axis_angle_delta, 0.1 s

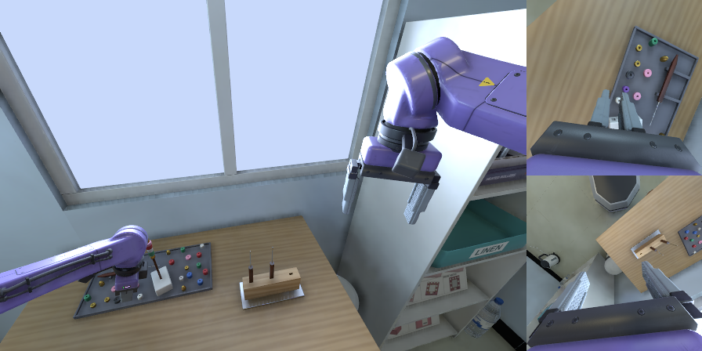R 478 -100 449, 0 0 -100, 0 100 0, 94. L 401 492 84, -8 31 -95, 80 59 12, 20. Base. Camera 137 22 696, 83 21 -51, 24 -97 0

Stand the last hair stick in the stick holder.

right position: 0.0 0.0 0.0
left position: 2.8 6.9 -0.8; rotation: 0.35 0.71 -0.60 5.8
base: 0.0 0.0 0.0
